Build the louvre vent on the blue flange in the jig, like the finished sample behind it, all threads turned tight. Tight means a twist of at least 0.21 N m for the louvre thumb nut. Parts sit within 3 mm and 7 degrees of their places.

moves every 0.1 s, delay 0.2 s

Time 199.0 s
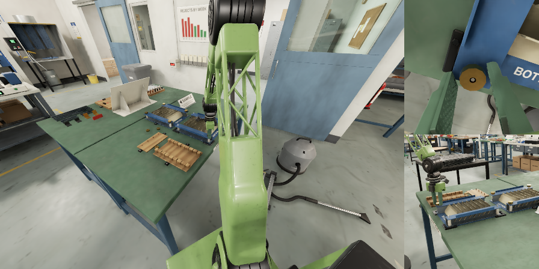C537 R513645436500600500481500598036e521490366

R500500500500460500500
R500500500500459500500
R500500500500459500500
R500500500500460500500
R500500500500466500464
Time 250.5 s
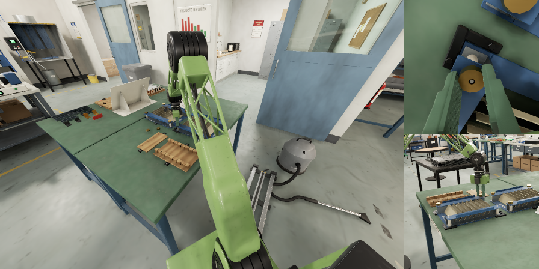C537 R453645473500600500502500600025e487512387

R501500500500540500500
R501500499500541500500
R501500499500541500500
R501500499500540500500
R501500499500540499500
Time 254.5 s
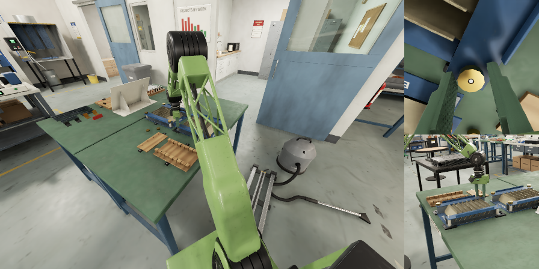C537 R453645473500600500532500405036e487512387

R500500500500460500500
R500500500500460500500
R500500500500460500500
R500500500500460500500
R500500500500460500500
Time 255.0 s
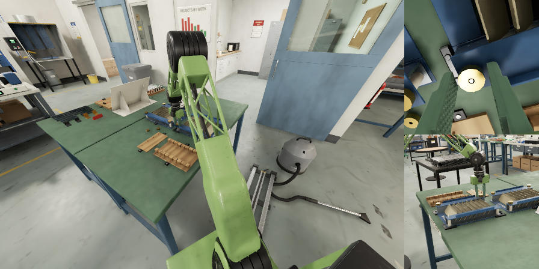C537 R453645473500600501588500452036e487512387

R500499500500459500500
R500500500500459500500
R500500500500460500500
R500500500500460500500
R500501500500460500500
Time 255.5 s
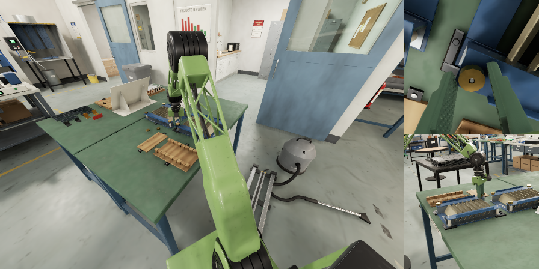C537 R453645473499600500597500526036e487512387

R500500500500460500500
R500500500500460500500
R500500500500460500500
R500500500500459500500
R500500500500459499500
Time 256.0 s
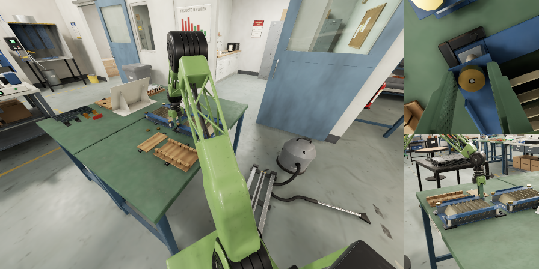C537 R453645473499600500553500585036e487512387

R500500500500460499500
R500500500500460500500
R500500500500460501500
R500500500500460500500
R500500500500460500500
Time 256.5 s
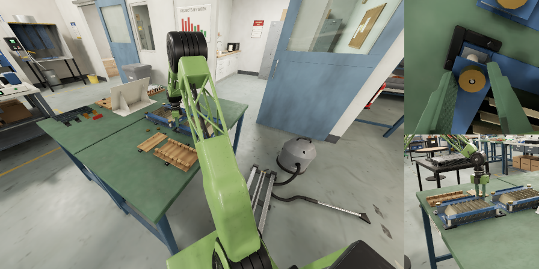C537 R453645473500600500480500598036e487512387

R500500500500467500464
R500500500500483500500
R500500500
hold
hold
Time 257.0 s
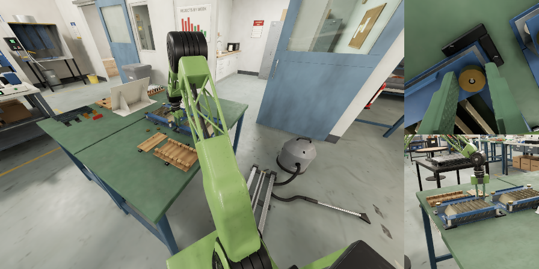C537 R453645473500600500433500574026e487512387

hold
hold
hold
R500500500500506500500
R500500500500512500500
R501500500500519500500
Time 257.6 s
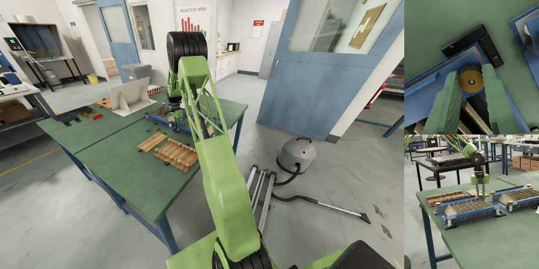C537 R453645473500600500434500575025e487512387

R501500500500524500500
R501500500500529500500
R500500500500533500500
R500500500500535500500
R501500500500535500500
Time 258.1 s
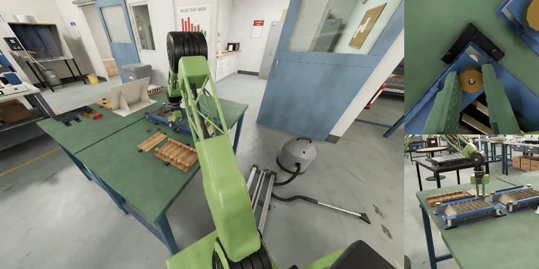C537 R453645473500600500472500596025e487512387

R501500500500535500500
R501500500500535500500
R501500500500535500500
R501500500500534500500
R501500499500534500500
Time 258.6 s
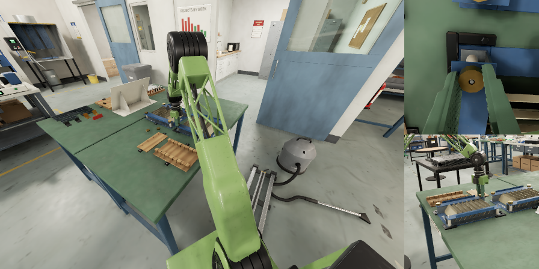C537 R453645473500600500530500595025e487512387

R500500499500535500500
R500500499500535500500
R501500499500535500500
R501500499500535500500
R501500499500534499500
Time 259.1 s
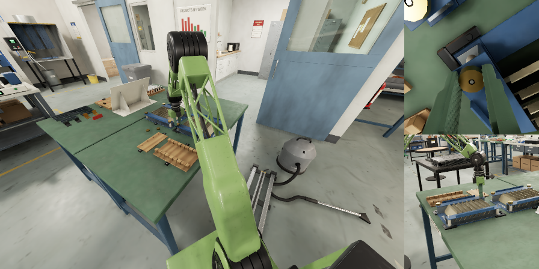C537 R453645473499600500585501552025e487512387

R500500499500530500500
R500500499500525500500
R500500499500523500500
R500500499500522500500
R500499499500522500500
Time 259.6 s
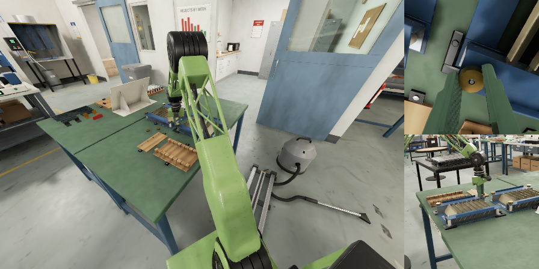C537 R453645473499600500600501503025e487512387

R500499499499523500500
R500499499499523500500
R500499499500522500500
R500499499500522500500
R500499499500523500500
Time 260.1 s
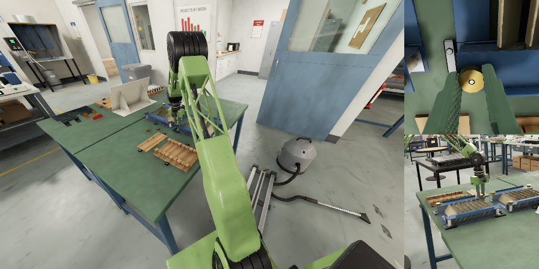C537 R453645473499600500592501462025e487512387

R500499499500523500500
R500499499500523500500
R500499499499523500500
R500499499499522500500
R500499500500517500500
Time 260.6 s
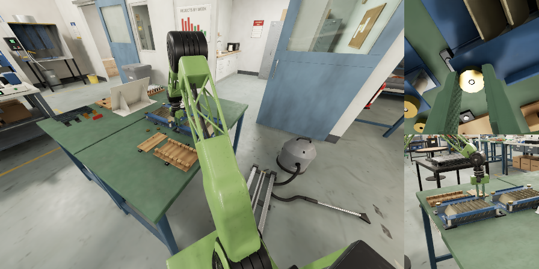C537 R453645473500600501566501424025e487512387

R500500500500495500500
hold
hold
hold
hold
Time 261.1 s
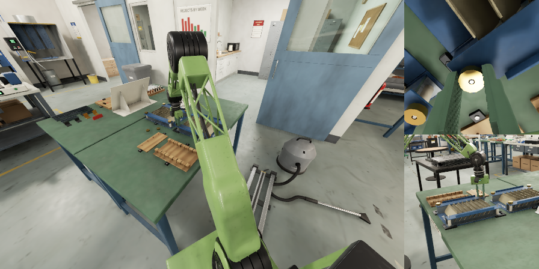C537 R453645473500600500559500419025e487512387

R500500500500505500500
R500500500500512500500
R500500500500516500500
R500500500500515500500
R500500500500510500500
hold
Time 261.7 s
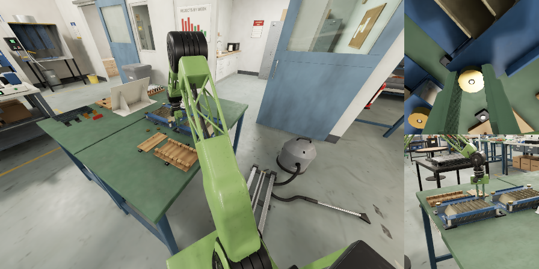C537 R453645473500600500546500411025e487512387

hold
R500500500500502500513
hold
hold
hold
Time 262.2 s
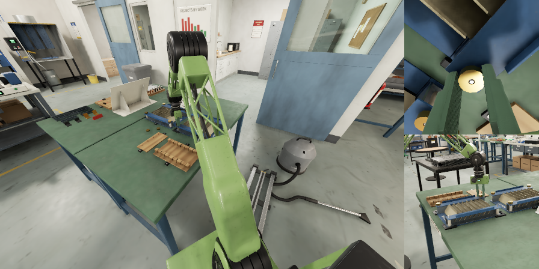C537 R453645473500600500541500409025e487512387

R500498500
R500491500
R498484500500498500500
R489483500500486500500
R479487500500472500503
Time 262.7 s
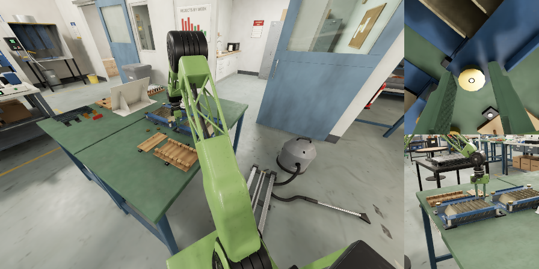C537 R453643473500600500540500409038e487510386

R473494500500464500503
R471498501500462500500
R470501501500461500500
R469501500500461500500
R470501500500461500500
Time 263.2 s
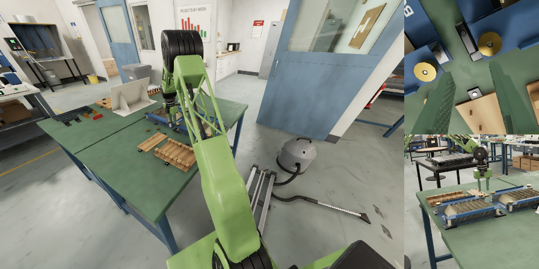C537 R441638473500600500583500444041e480512385

R470501501500460500500
R470501500500460500500
R470500500500461500500
R471501500500462500500
R474502501500465500500
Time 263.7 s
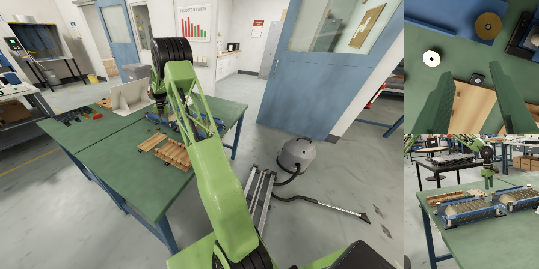C537 R426638473500600500600500508041e473516385

R480501501500473501500
R486500500500483501500
R494500500500492500500
hold
hold
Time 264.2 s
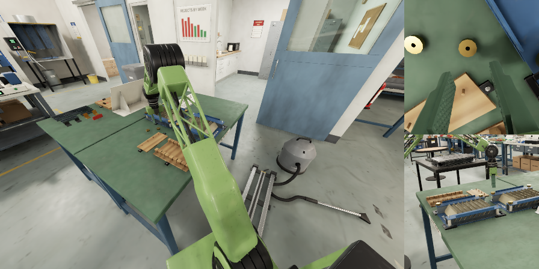C537 R414639474500600500580500561041e465521386

R500499500500500500500
R500501500500500500497
R499509501
R498519503
R497528505499499500500
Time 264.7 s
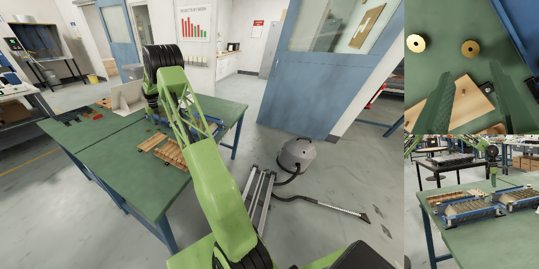C537 R413639474500600500579500561038e465521387

R497531505
R498527503
R499521501
R500514500
R500511500
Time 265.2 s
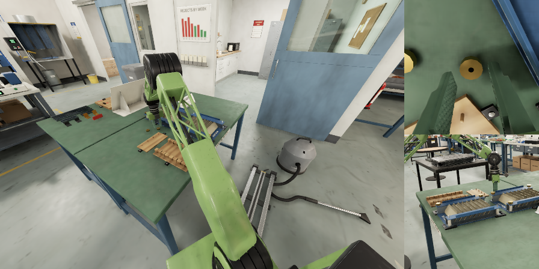C537 R412653475500600499578501562038e462529392

R500506500
hold
hold
R500500500501500500462
hold
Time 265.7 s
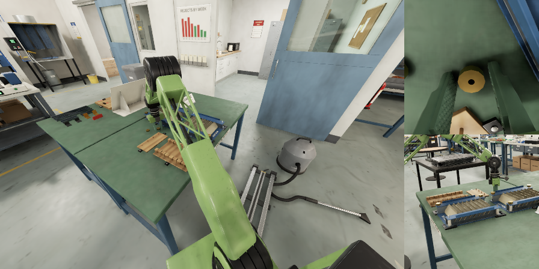C537 R412657476500600499578501562038e461530393

R500500499500500500500
hold
hold
hold
hold
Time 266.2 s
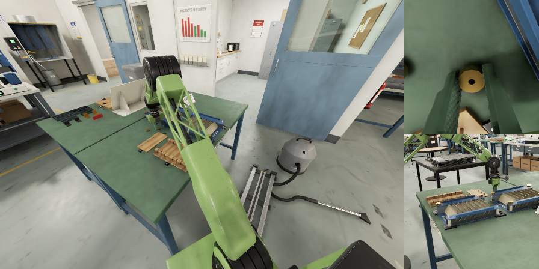C537 R412657476500600500578500562026e461530393

hold
R500487500
R500473500
R500461500
R502459502500498500500
R513466507500487500500
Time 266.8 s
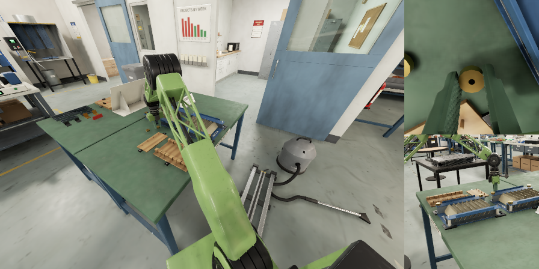C537 R412650476500600500578500562025e463526390

R525480514500476500500
R532493520499469500500
R534498521500465500500
R536500521500464500500
R536500520500464500500
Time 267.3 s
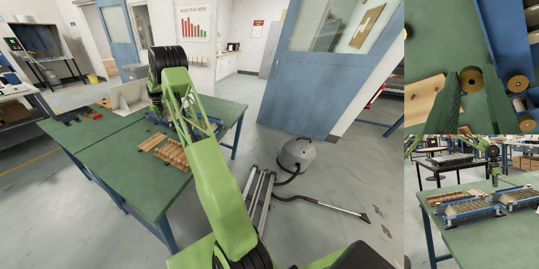C537 R423638482500600499550501586025e472522391

R536501521500464500500
R536501522501463500500
R536500521501463500500
R535500521500464499500
R535500521500464499500
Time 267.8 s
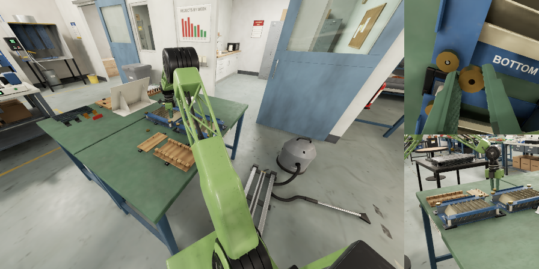C537 R443638493500600500484500599025e483524398

R536501521500464500500
R536500521500464500500
R535501521500464500500
R535501521500464500500
R536499521501464500500
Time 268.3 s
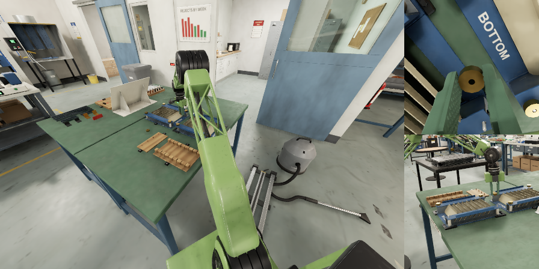C537 R462638505501600499426501567025e493528405

R534501520500465500500
R530501518500469500500
R522504513500477500500
R514503508501485500500
R506503504
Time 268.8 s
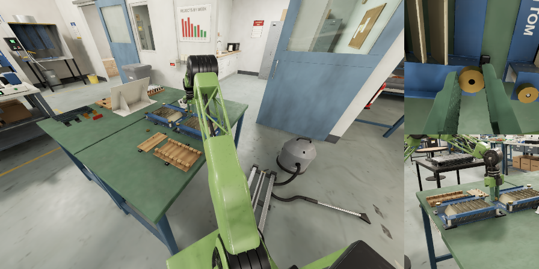C537 R479639515500600500401500512025e502532410

R502502501500498500500
hold
hold
hold
R500500502
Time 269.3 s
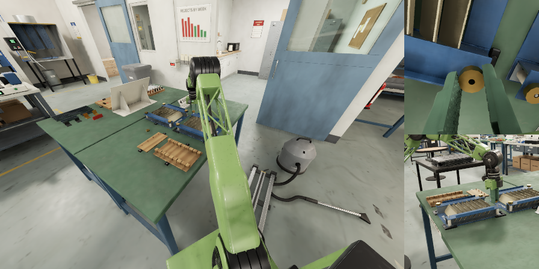C537 R482640516500600500400500502025e503533411

R500501504
R500502506
R500502506
R500502505
R500503503
R500504502
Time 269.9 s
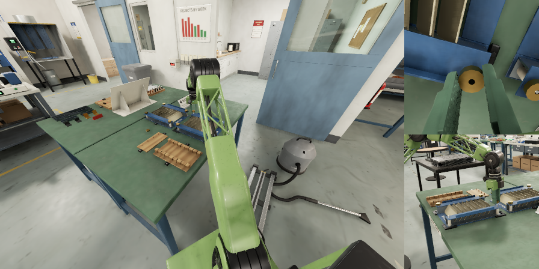C537 R482640519500600500400500502025e503535413

R500505501
R500505500
R500505499
R500505500
R500504500
